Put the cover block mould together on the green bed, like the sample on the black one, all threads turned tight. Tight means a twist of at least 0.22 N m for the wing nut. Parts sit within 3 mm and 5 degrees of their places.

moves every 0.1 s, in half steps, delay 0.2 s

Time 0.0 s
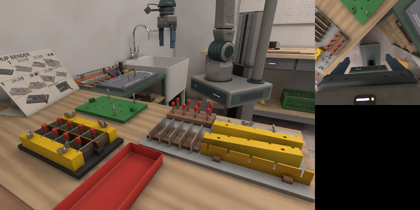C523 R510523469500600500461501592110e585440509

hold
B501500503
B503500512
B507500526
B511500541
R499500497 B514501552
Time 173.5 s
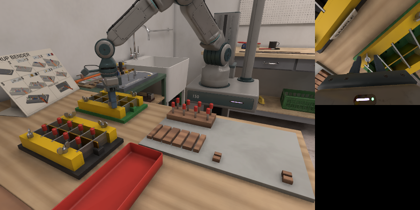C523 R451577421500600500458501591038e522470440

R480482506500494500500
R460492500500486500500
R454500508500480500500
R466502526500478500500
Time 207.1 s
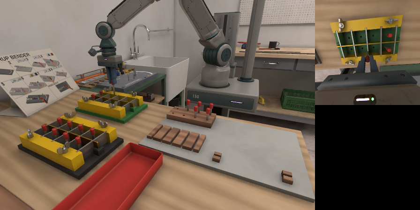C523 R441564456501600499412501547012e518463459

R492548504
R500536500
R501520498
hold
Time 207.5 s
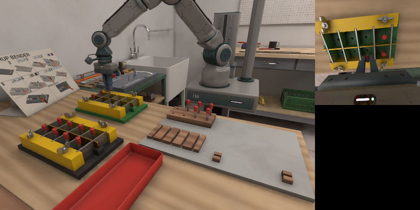C523 R438573458500600499412501547012e513468458

hold
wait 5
R500502500502500501500
R500504500
R500508500
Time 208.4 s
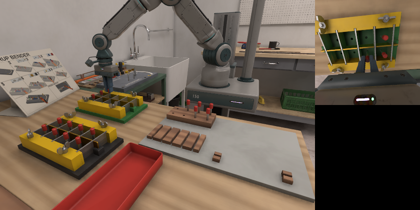C523 R438574457500600499412500547012e513468458

R500510500
R500510500
R500510500
R500512500
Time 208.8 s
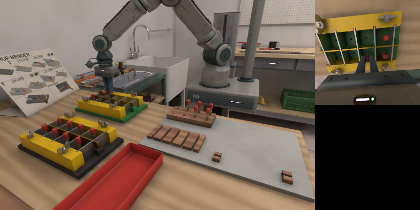C523 R438576457500600500412500547012e512469458

R500512500
R500512500
hold
hold
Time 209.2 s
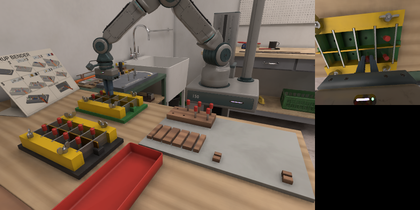C523 R438578457500600500412500547012e511470458

R502502501500500500516
hold
hold
R500488500e506498494
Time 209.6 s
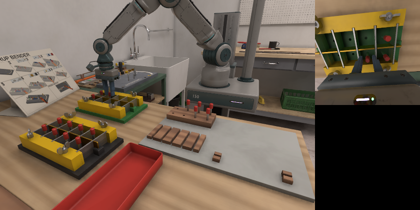C523 R438579457500600500412500547028e511470458

R500470500
R513454494
R532446488
R564456475
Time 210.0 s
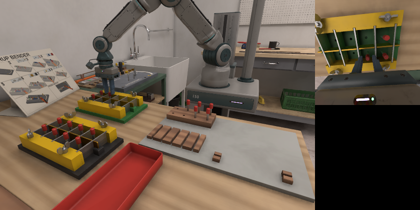C523 R439573457500600500412500547028e514468457

R591468464
R607482458
R611488456
R611494456
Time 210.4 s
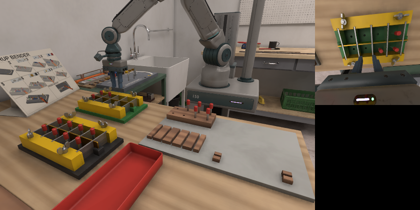C523 R455566451499600500412500547028e528457457

R611494456
R611494456
R611492456
R610492457
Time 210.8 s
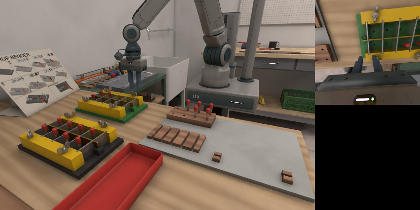C523 R478565442499600500412499547028e544449459

R610492457
R611494456
R611494456
R611494456
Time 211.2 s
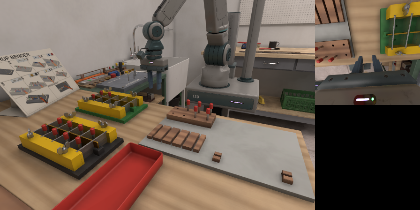C523 R501563433499600500412499547028e557444464

R610496457
R600504461
R584516467
R554528476
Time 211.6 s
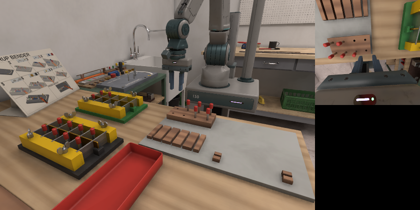C523 R523563425499600500412499547028e566441470

R527536489
R507528497
R500514500
R500502500498500499500
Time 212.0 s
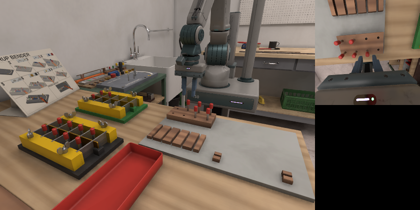C523 R531569422500600500412500547028e566442466

R500500500
hold
hold
hold
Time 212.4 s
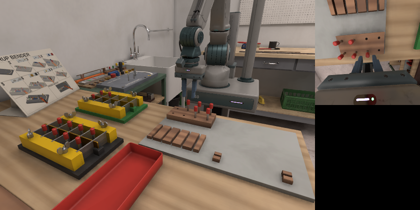C523 R531569422500600500412500547028e566442466

R498512499
R498526499
R500534500
R500532500
R501522503
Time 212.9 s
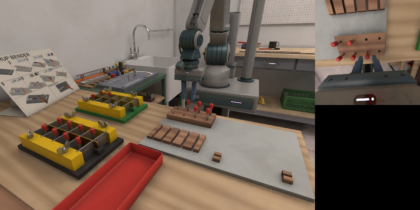C523 R531574422500600500412500547028e564443462

R499510502
R500502500
hold
hold
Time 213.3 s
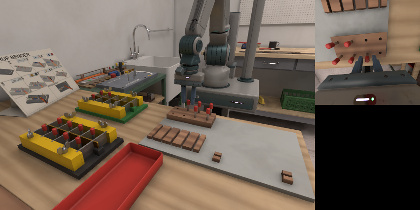C523 R531577422500600500412500547028e562444459

R500500500500500500472
hold
hold
hold
R500490500
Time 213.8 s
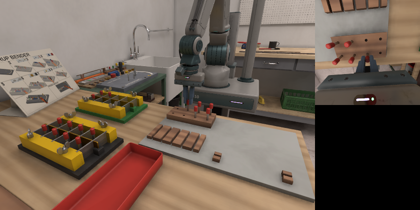C523 R531577422500600500412500547012e563444459

R500474500
R493452503
R482436505
R455436511
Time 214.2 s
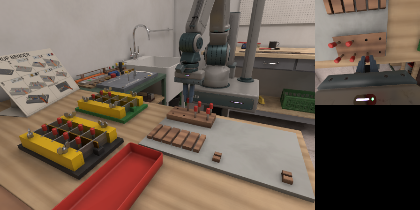C523 R530572422500600500412500547012e565443463

R420452519
R397474526
R386490528
R383498528
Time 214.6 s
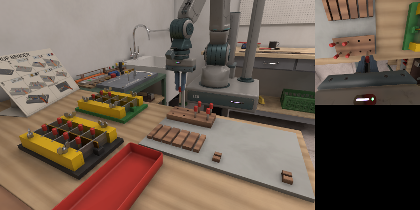C523 R516561425501600499412501547012e564442468

R385500530e450518455
R385500530
R386500528
R383500528
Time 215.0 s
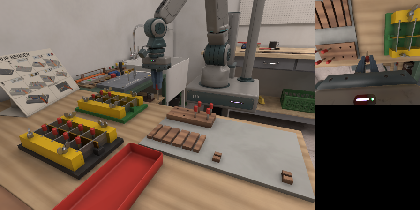C523 R493561431501600500412501547012e553446460

R383500528
R385500530
R386500528
R383500528
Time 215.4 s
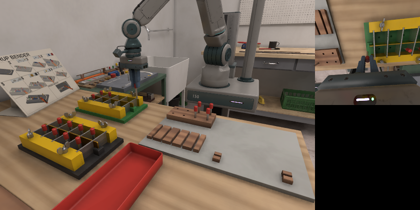C523 R468561436501600499412501547012e539452454

R383500528
R388504529
R394510526
R413522519
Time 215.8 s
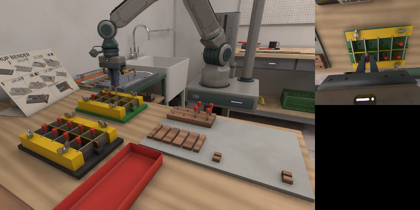C523 R445562442501600499412501547012e522463453

R443540513
R472550506
R492550502
R498536499
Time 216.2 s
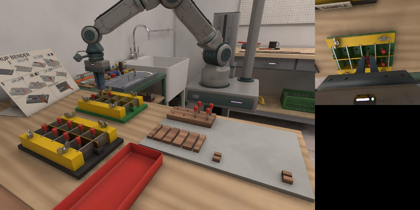C523 R432569445501600499412501547012e511473453

R502518501
R502504501
hold
R500500500
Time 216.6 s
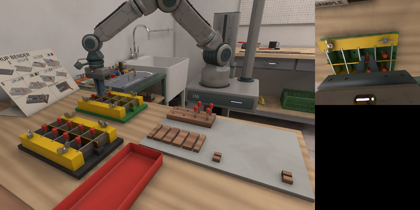C523 R431574445500600499412501547012e509474452

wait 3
R500500500
R498502499
R498504499
R500506500
R500508500
R500512500
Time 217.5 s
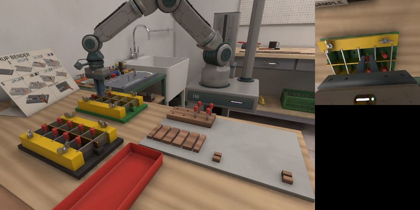C523 R431574445500600499412501547012e509475452

R500512500
R502512501
R500512500
R500512500
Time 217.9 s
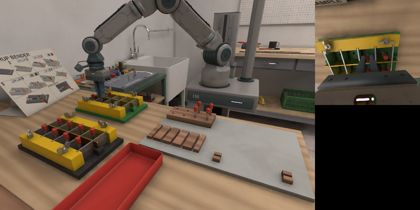C523 R431577445500600499412501547012e508476452

R500508500
hold
hold
R500502500500500500516
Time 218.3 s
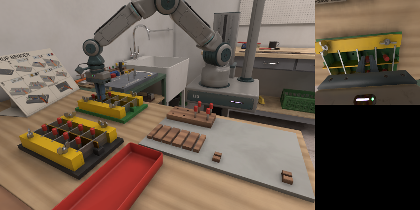C523 R431578445500600499412500547012e508476452

hold
hold
hold
R500494500
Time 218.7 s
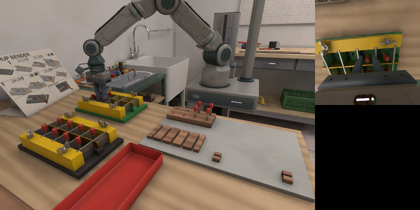C523 R431579445500600499412501547028e508476452

R500478500
R505462496
R524450489e534470491
R548450481e549456487
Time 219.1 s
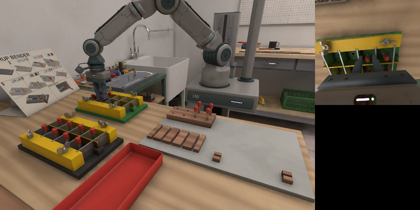C523 R431576445500600499412500547028e509475452

R577460470e565444488
R599476462e575442492
R610488457
R611492456
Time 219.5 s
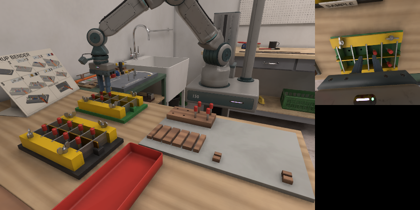C523 R443567441500600499412500547028e522464450

R611494456
R612494457
R612492457
R610492457
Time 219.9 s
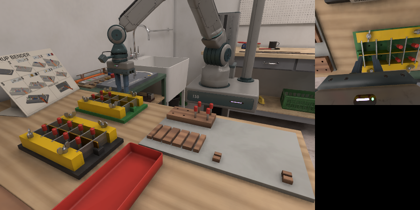C523 R466566432500600499412500547028e538455451

R610494457
R611494456
R611494456
R611494456
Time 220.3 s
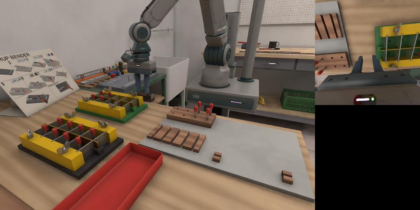C523 R489564423500600499412500547028e551448454

R611494456
R611494456
R610496457
R606500459
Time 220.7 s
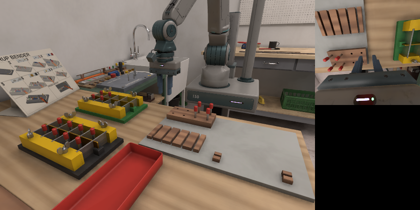C523 R512563414500600500412500547028e562444458

R591510464
R570522470
R540534483
R516534494
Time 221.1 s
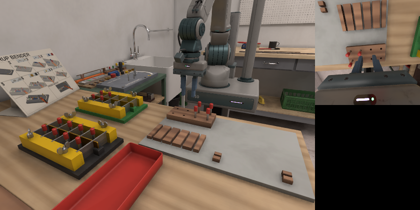C523 R532564407500600500412500547028e567444459

R503522499
hold
R499502502
hold
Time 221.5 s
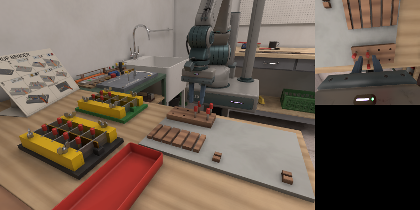C523 R536569405500600500412500547028e567445455

hold
hold
hold
R500512500
R500524500
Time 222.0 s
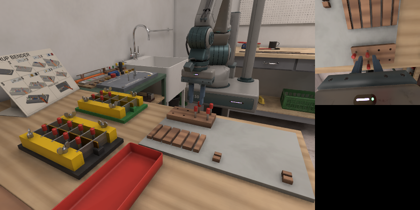C523 R536570405500600500412500547028e567445455

R500532500
R500532500
R500522500
hold
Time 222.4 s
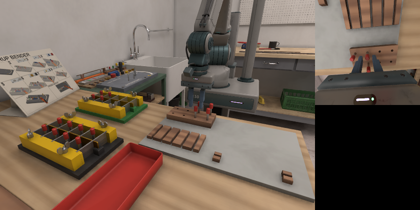C523 R536575406500600500412500547028e565447450

R500502500
hold
hold
hold
